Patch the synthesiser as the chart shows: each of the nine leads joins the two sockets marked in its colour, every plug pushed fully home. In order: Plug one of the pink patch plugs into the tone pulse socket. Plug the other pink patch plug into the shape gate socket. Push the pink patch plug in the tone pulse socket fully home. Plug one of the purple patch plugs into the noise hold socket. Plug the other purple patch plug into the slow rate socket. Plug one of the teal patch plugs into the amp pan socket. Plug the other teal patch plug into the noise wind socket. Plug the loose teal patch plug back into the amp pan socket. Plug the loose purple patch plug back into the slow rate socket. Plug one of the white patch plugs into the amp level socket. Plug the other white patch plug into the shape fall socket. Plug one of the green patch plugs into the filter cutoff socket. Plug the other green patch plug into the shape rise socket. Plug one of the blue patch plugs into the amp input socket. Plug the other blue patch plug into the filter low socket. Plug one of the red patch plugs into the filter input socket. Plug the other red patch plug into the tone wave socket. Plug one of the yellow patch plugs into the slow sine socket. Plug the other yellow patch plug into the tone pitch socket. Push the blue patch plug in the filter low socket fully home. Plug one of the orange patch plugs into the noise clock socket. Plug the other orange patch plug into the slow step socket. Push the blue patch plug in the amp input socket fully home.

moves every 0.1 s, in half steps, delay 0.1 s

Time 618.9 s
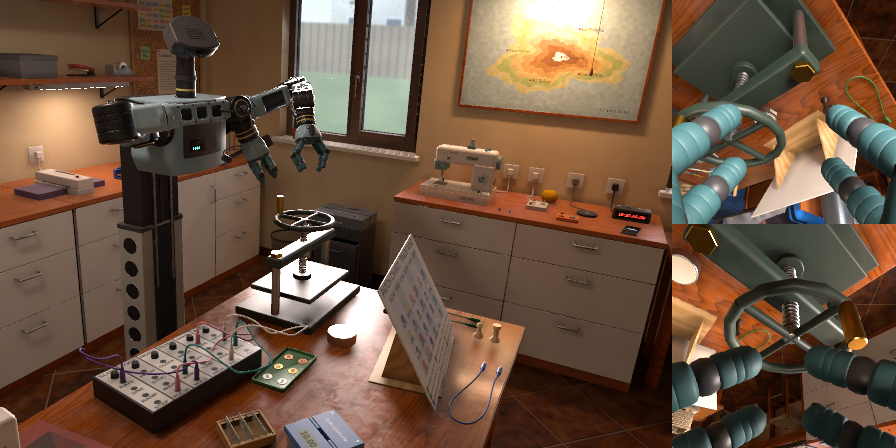C518 R459591626541590514467500594019t519482609i519518609m481518609r481482609e374549570 L487591688517590459592500539048t519532631i519468631m481468631r481532631e465540783

B496552491
B497548491
B497544492
B497538494
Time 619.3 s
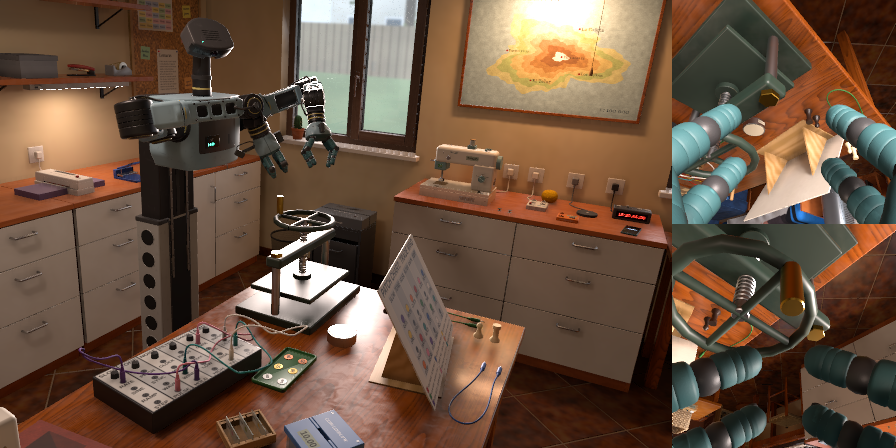C518 R465591644541590513470500595019t519482609i519518609m481518609r481482609e378549592 L494591705516590459593500537048t519532631i519468631m481468631r481532631e475540802

B497533495
B498528495
B499522496
L497498497 B499516497
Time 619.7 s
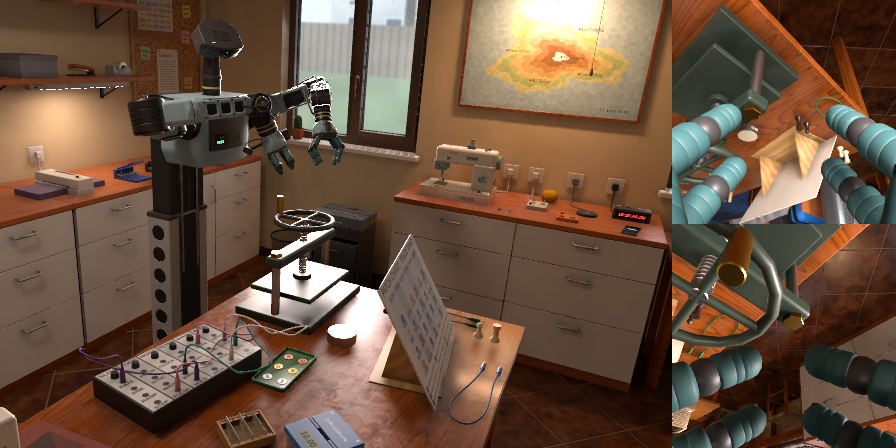C518 R469591655542590512471500596019t519482609i519518609m481518609r481482609e381549605 L499591716516590459594500535048t519532631i519468631m481468631r481532631e482540814

B499510498
B499505499
B501506498
B502512495
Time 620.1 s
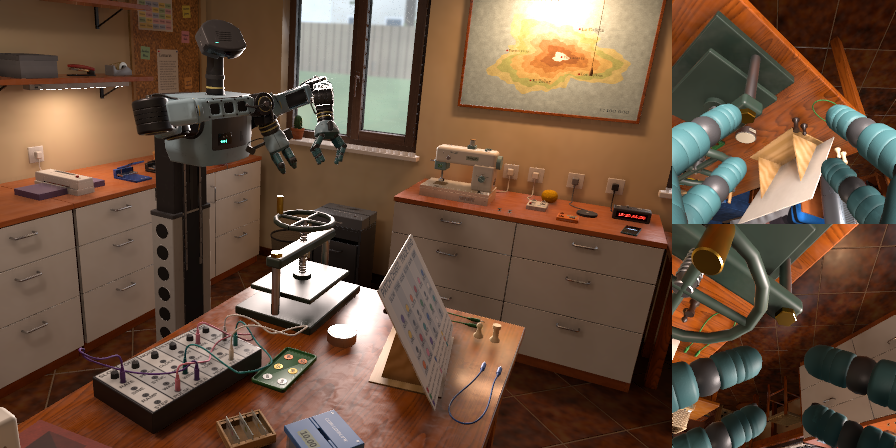C518 R470591658542590512472500596019t519482609i519518609m481518609r481482609e382549610 L500591719515590459594500535048t519532631i519468631m481468631r481532631e484540818

B504522491
B505532487
B507541483
B508548480
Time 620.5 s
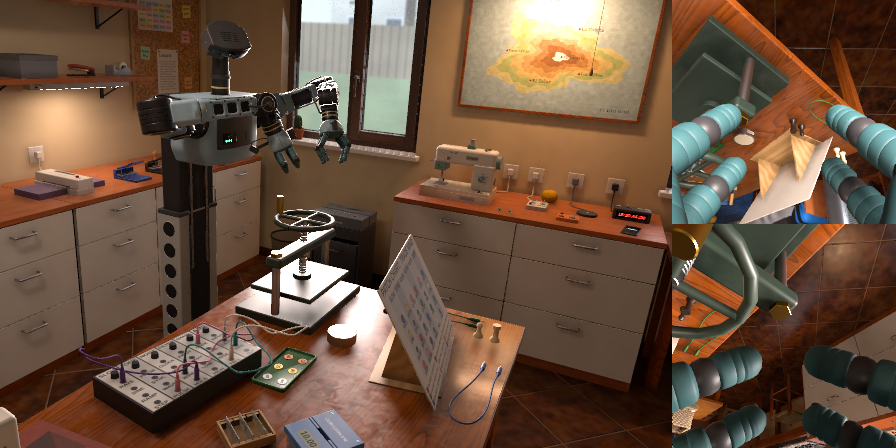C518 R473592663542590511475500597019t519482609i519518609m481518609r481482609e385549617 L505591723514590459595500532048t519532631i519468631m481468631r481532631e491540822

B509554478
B510559476
B511563474
B511565473
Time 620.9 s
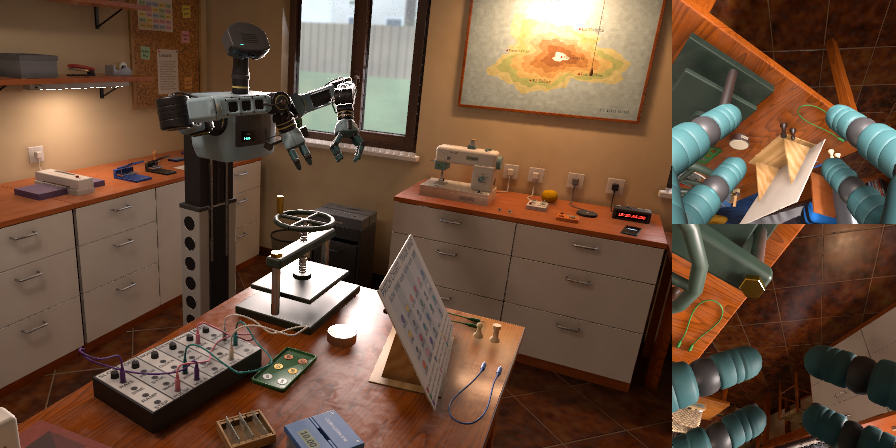C518 R483591677543590508481500598019t519482609i519518609m481518609r481482609e390549636 L519591735511590458597500526048t519532631i519468631m481468631r481532631e510540833

B511566473
B511564473
B511561474
B510557477
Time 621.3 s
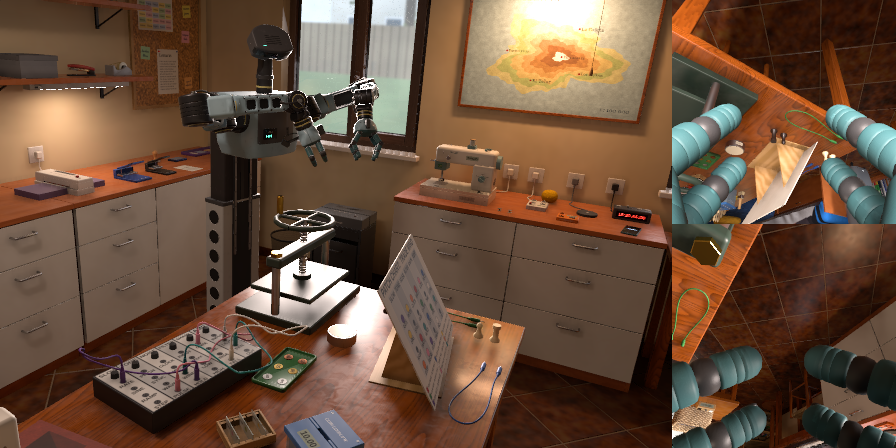C518 R495591693543590505489500599019t519482609i519518609m481518609r481482609e399549658 L536591747508590457598500518048t519532631i519468631m481468631r481532631e534540845

B509552479
B508545481
B506537485
B504528489
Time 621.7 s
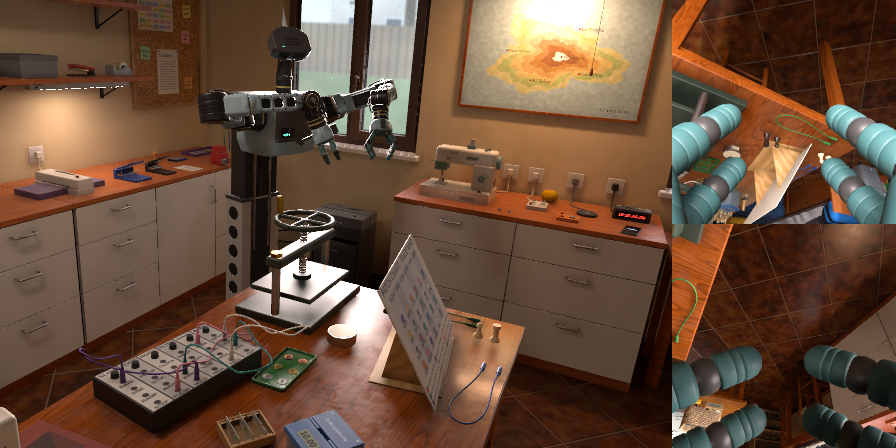C518 R505591703543590502495500600019t519482609i519518609m481518609r481482609e408549675 L549592755505590456599500512048t519532631i519468631m481468631r481532631e555540854

B503519492
B501509496
hold
hold
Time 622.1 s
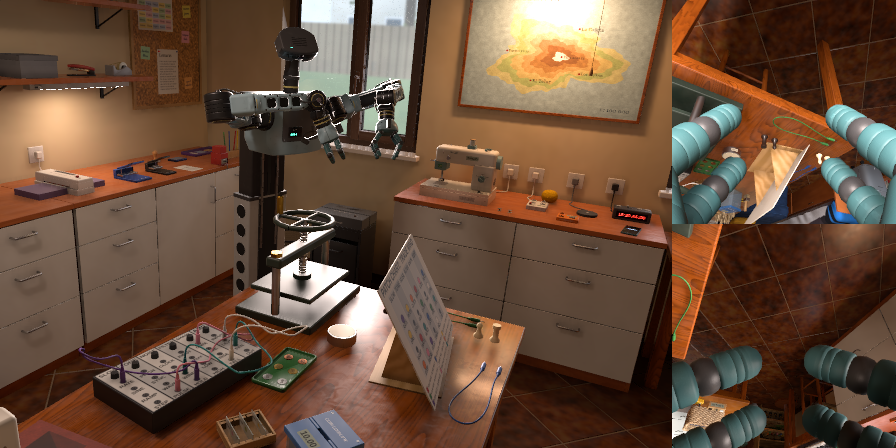C518 R508591706543590501497500600019t519482609i519518609m481518609r481482609e411549682 L553591757504590456600500510048t519532631i519468631m481468631r481532631e563540856

hold
hold
hold
hold
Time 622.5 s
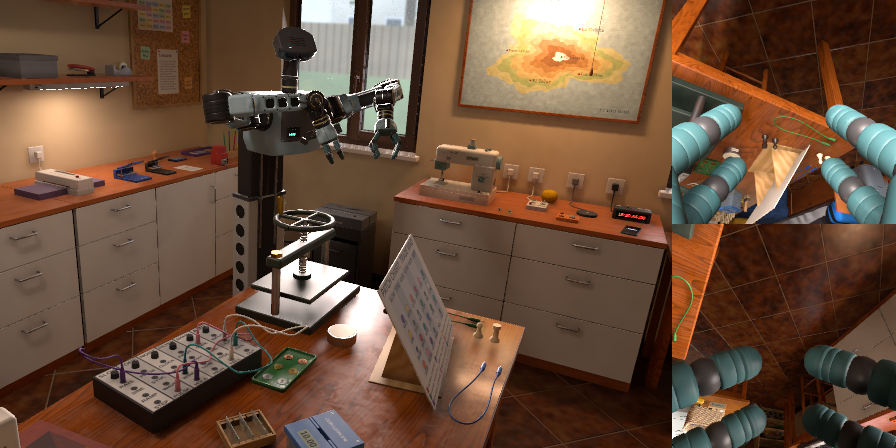C518 R508591706544590501497500600019t519482609i519518609m481518609r481482609e411549682 L552591757504590456600500510048t519532631i519468631m481468631r481532631e563540857

hold
hold
hold
B503501500
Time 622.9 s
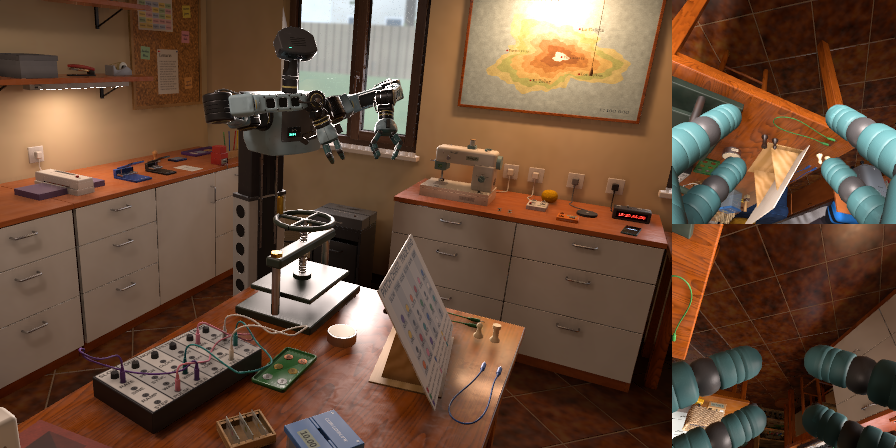C518 R508591706544590501497500600019t519482609i519518609m481518609r481482609e411549682 L553591757504590456600500510048t519532631i519468631m481468631r481532631e563540857

B511505500
B520509500
B529513500
B537516500
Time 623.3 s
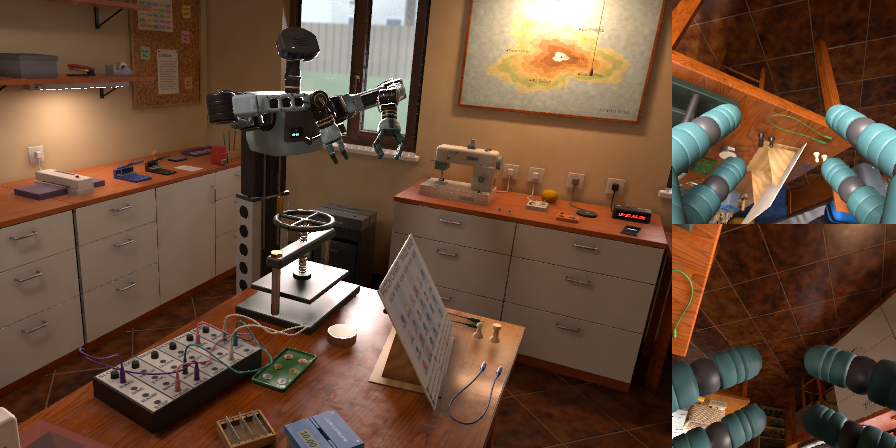C518 R513591704544590501497500600019t519482609i519518609m481518609r481482609e416549680 L557591755505590456600500510048t519532631i519468631m481468631r481532631e567540855

B545518500
B550521500
B553523500
B555524500
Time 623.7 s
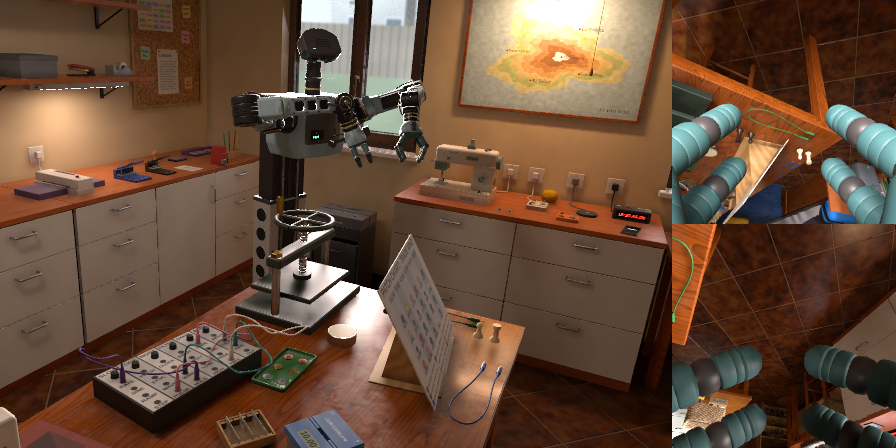C518 R534592697544590501497500600019t519482609i519518609m481518609r481482609e435549674 L578591748504590456600500510048t519532631i519468631m481468631r481532631e586540849

B556523500
B555523500
B553523500
B549521500
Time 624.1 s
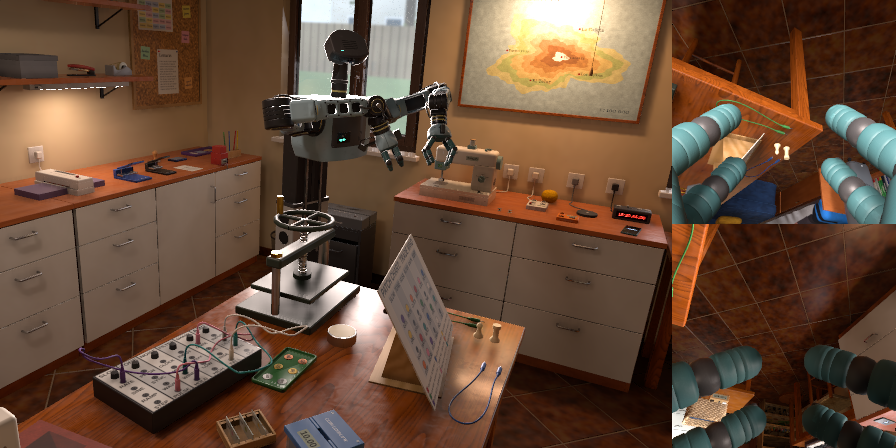C518 R558592689543590501497500600019t519482609i519518609m481518609r481482609e459549666 L603592740504590456600500510048t519532631i519468631m481468631r481532631e610540841

B543518500
B536515500
B528512500
B519508500
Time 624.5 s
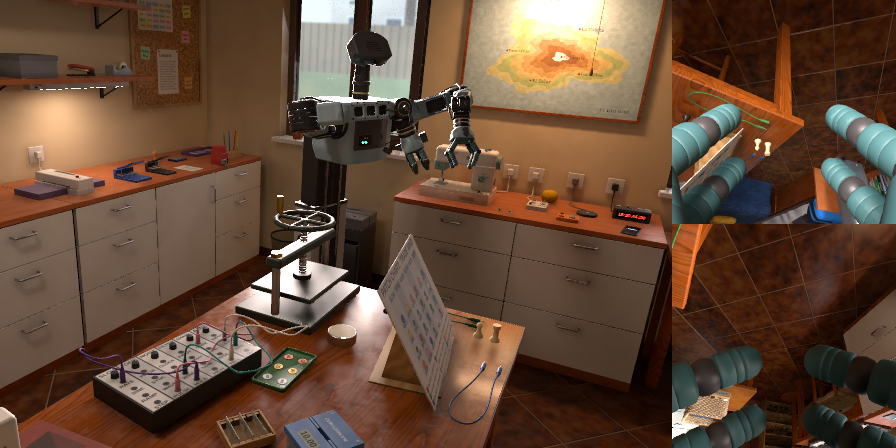C518 R577592683543590501497500600019t519482609i519518609m481518609r481482609e478549660 L621592734504590456600500510048t519532631i519468631m481468631r481532631e629540835

B510504500
hold
hold
hold
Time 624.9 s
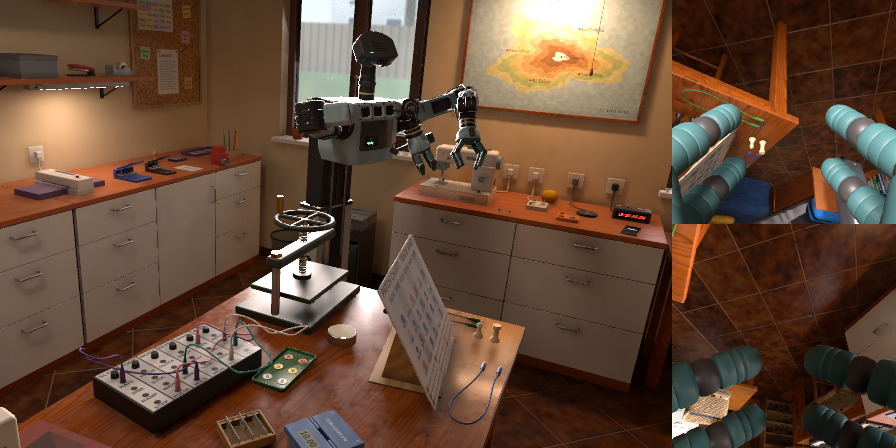C518 R580591682544590501497500600019t519482609i519518609m481518609r481482609e483549658 L625591733504590456600500510048t519532631i519468631m481468631r481532631e635540833

hold
hold
hold
hold
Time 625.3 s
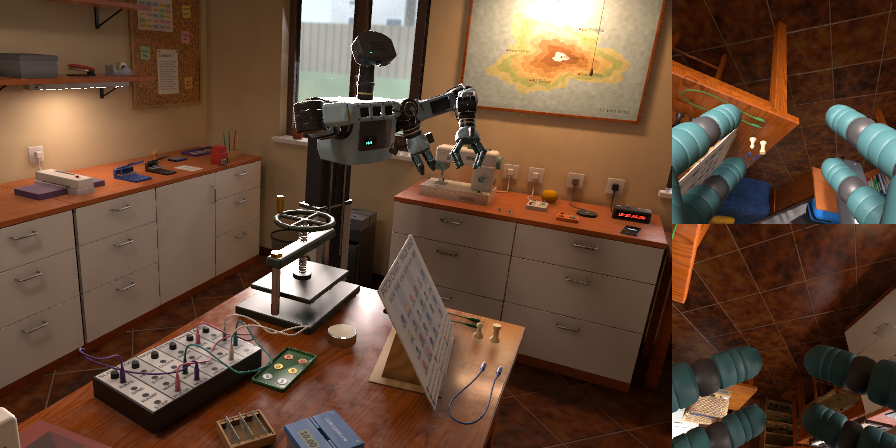C518 R580592682543590501497500600019t519482609i519518609m481518609r481482609e483549658 L625591733504590456600500510048t519532631i519468631m481468631r481532631e634540832

hold
hold
hold
hold
